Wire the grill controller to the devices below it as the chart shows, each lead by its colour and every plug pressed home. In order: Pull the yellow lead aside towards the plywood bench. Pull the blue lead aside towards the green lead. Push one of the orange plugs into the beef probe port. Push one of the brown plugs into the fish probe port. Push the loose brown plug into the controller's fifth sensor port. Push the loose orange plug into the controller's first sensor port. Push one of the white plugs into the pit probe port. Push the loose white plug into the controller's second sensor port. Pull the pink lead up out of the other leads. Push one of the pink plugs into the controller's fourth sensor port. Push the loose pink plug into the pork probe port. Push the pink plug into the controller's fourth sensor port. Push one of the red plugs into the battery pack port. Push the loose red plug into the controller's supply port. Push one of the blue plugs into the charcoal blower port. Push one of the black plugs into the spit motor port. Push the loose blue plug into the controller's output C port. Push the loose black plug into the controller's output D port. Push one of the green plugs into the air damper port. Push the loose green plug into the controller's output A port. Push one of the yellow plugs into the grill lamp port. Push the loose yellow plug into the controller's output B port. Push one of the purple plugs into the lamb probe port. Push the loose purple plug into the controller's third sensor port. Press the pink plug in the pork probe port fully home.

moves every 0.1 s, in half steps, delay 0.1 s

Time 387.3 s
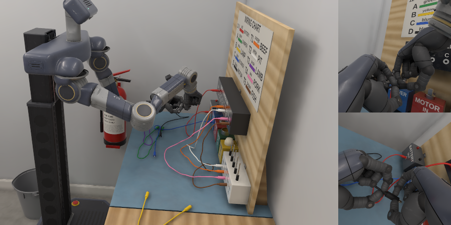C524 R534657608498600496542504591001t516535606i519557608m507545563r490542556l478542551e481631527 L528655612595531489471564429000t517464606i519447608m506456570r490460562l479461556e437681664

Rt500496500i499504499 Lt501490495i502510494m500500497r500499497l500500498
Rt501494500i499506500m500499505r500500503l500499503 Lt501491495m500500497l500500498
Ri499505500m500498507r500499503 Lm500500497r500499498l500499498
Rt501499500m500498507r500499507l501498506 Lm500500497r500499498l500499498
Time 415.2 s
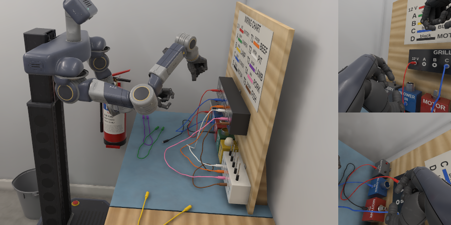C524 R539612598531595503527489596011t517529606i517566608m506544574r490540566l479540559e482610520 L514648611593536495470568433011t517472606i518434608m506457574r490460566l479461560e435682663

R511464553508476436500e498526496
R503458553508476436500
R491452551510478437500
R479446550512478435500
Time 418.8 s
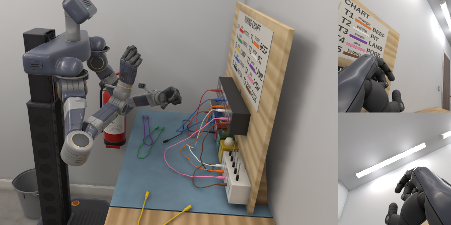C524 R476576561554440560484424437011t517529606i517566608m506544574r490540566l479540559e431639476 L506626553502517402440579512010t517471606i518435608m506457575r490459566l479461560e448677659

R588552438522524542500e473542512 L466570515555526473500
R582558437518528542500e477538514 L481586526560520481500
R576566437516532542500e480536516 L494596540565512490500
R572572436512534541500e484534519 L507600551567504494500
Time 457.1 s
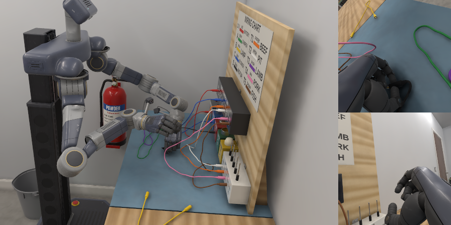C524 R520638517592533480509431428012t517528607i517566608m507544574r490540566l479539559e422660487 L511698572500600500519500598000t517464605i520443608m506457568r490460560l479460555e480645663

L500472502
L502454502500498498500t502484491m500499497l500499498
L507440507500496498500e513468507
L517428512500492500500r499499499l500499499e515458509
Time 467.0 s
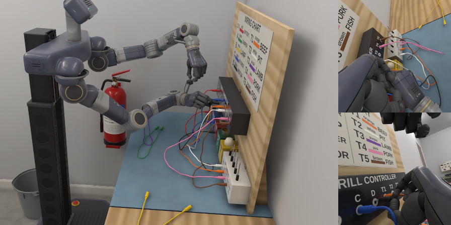C524 R559635582589520459482433428000t517537606i519553609m507545563r490542556l478542551e470653562 L533614595499600503464497593010t518471607i517435608m506457574r490460566l478461559e484598672

R500500498
R502504498
R504502498
R506502499
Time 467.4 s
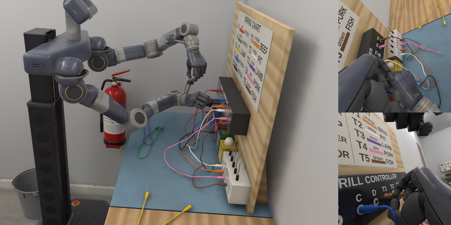C524 R559636582589520459482433428000t517537606i519553609m507545563r490542556l478542551e470653562 L533614595499600503464497593010t518471607i517435608m506457574r490460566l478461559e484598672

hold
R506500497
R500500498
hold
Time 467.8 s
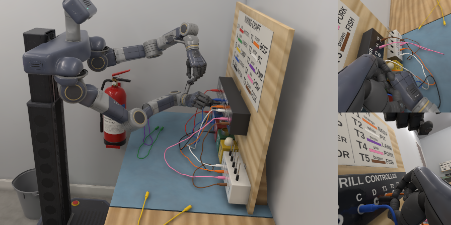C524 R559636582589519459482433428000t517537606i519553609m507545563r490542556l478542551e470653563 L533614595499600503464497593010t518471607i517435608m506457574r490460566l478461559e484598672

R500500498500500500500
hold
hold
hold
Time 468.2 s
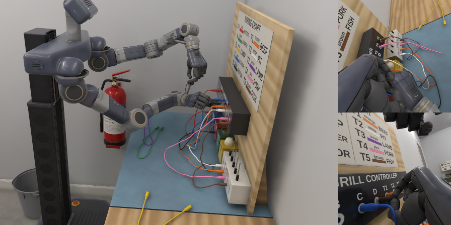C524 R560636583589520459482433428000t517537606i519553609m507545563r490542556l478542551e470653563 L533614595499600503464497593010t518471607i517435608m506457574r490460566l478461559e484598672

hold
R502500496
R508500497
R512498497
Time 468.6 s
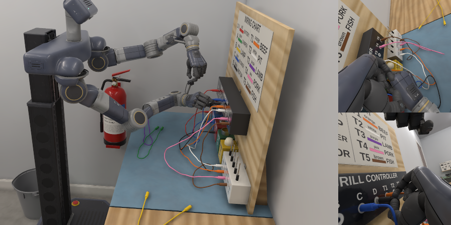C524 R560636582589520459482433428000t516537606i519553609m507545563r490542556l478542551e470653563 L533614595499600503464497593010t518471607i517435608m506457574r490460566l478461559e484598672

R514500497
R518500498
R520500496
R522500496
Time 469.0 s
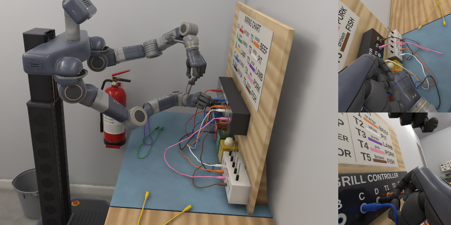C524 R562636582589519459482433428000t516537606i519553609m507545563r490542556l478542551e470651564 L533614595499600503464497593010t518471607i517435608m506457574r490460566l478461559e484598671

R520500496
hold
hold
hold
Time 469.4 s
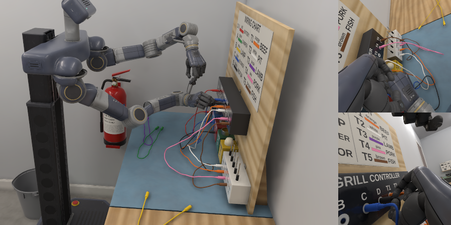C524 R562636583589519459481433428000t516537605i519554609m507545563r490542556l478542551e471651565 L532614595500600503463497593010t518471607i517435608m506457574r490460566l478461559e484598671

R507502495t504516491i504482488l500500501
R497502494t503507497i502493494m500499504r500499504l500500503
R495500493t502496500i499506498m499499508r500498508l501498506
Rt502492502i499511499m499500508l501498506
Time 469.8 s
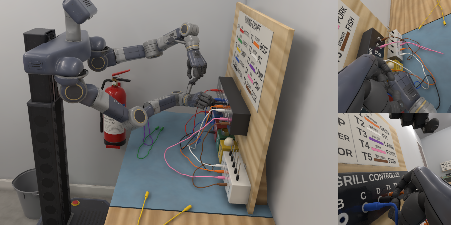C524 R562636582589520460482433428000t516537605i519554608m507544566r490542558l478542553e470652564 L534614595499600503464497593010t518471607i517435608m506457574r490460566l478461559e484598671

Rt501490503i498511500m500500506l500499503
R492496497t500492501m500499504r500500502l500500502
R486490503i499501500m500500502r500500502l500500502
R477484510498500500500t500498499m500500501r500500502
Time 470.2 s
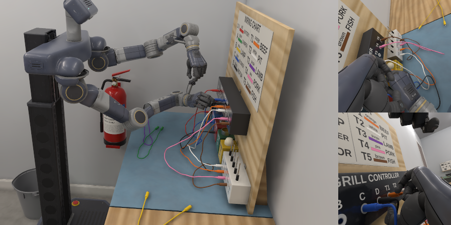C524 R561636582589520459482433428012t518527607i518565607m506543574r490540564l478540558e470652563 L533614595499600503464497593010t518471607i517435608m506457574r490460566l478461559e484598672

R469478513488496503500
R463474513477490506500l501499501
R447470507471482509500t500501500e488538439
R429468503469476513500t500502500e479546424
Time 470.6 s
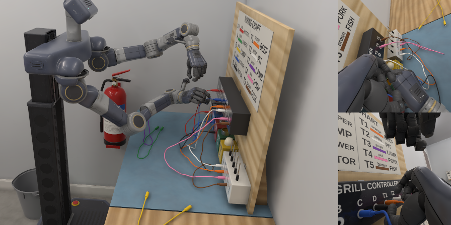C524 R554631585591518462488424436013t518526606i518565608m506544574r490540566l479539560e469656560 L533614595499600503464497593010t518471607i517435608m506457574r490460566l478461559e484598672

R412484494478474516500t500502500e459556426
R399502483492472517500t500501500i500501500e440562434
R396524470506474517500e423566443
R403546463517480514500e408566451
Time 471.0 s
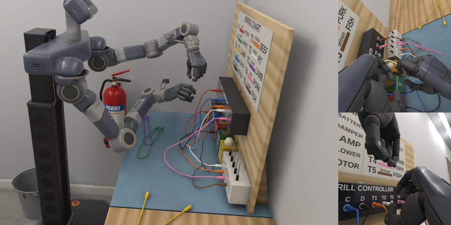C524 R532631583594528481514418444011t518528606i518566608m506544574r490540566l479539560e455672541 L533614595499600503464497593010t518471607i517435608m506457574r490460566l478461559e484598672

R415558462521484508500e393560460
R427564463524486506500e378554469
R441558466520490506500
R454546474516494503500
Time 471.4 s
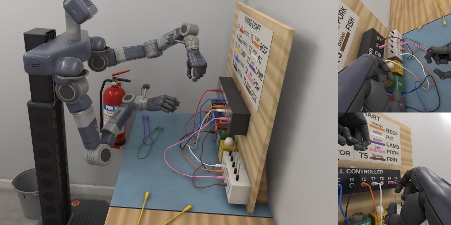C524 R517643576593535495524428436011t518528606i518566608m506544574r490540566l479539560e436682535 L533614595499600503464497593010t518471607i517435608m506457574r490460566l478461559e484598672

R473528485510496501500
R488510495
hold
R500500500
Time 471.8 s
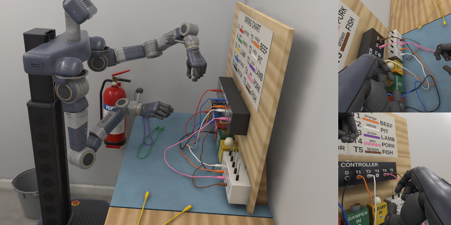C524 R512648574593536500527432432011t518528606i518566608m506544574r490540566l479539560e418686536 L533614595499600503464497593010t518471607i517435608m506457574r490460566l478461559e484598671

hold
B497495500
B491485500
B483473501
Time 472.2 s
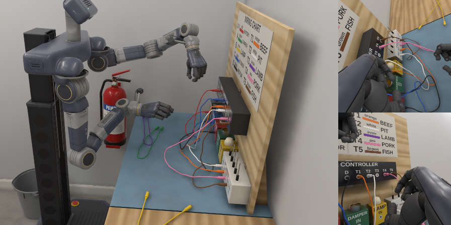C524 R512648573593537499527431433011t518528606i518566608m506544574r490540566l479539560e417686533 L532615594499600503463497593010t518471607i517435608m506457574r490460566l478461559e482598669

B477462501
B473454500
B471451500
B471452501
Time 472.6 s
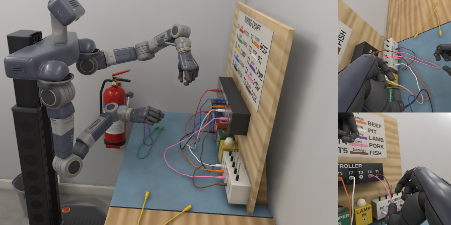C524 R500648555593536500527432432011t518528606i518566608m506544574r490540566l479539560e407686520 L521614576499600503464497593010t518471607i517435608m506457574r490460566l478461559e474598656

R502500504500500500500 B474457501
B480466501
B487478500
B494490500
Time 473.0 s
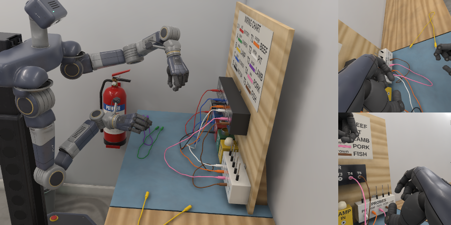C524 R489648538593536500527432432011t518528606i518566608m506544574r490540566l479539560e397686501 L510614559499600504463496593010t518471607i517435608m506457574r490460566l478461559e462598638

hold
hold
hold
hold
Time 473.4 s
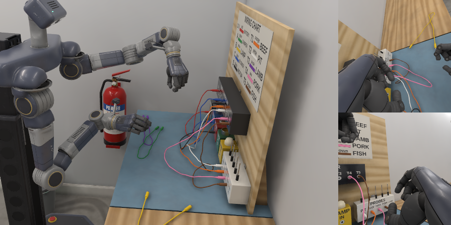C524 R490648538593537500527432432011t518528606i518566608m506544574r490540566l479539560e396686499 L511615560499600503463497593010t518471607i517435608m506457574r490460566l478461559e460598635

hold
hold
hold
hold
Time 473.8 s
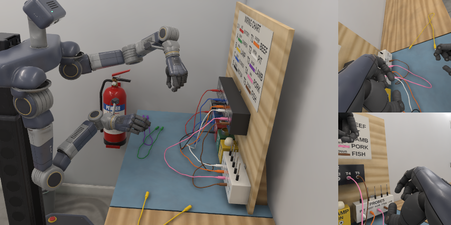C524 R489648538593537500527432432011t518528606i518566608m506544574r490540566l479539560e395686499 L510614559499600503463497593010t518471607i517435608m506457574r490460566l478461559e460598635

R502500498 L496512522500498500500
R505500494500502500500 L492526543500494500500
L492538564500490500500
L493550580500488500500e469538571
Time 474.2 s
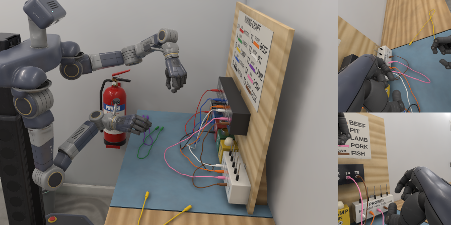C524 R490648537593537499526432432011t518528606i518566608m506544574r490540566l479539560e396686499 L509618565499600503460497592010t518471607i517435608m506457574r490460566l478461559e459600640

L492558590498486500500e461544577
L489560595498486500500e455550574
R498498498 L489562597500484500500e447552569
L491562596500484500500e444546563
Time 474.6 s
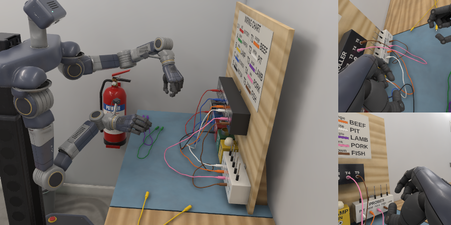C524 R490648537593537499526432432011t518528606i518566608m506544574r490540566l479539560e396686499 L508633588499600502449498586010t518471607i517435608m506457574r490460566l478461559e447613660

L491564594500484500500
L489566593500482500500
L489566593500480500500
L491566594500480500500e436542536
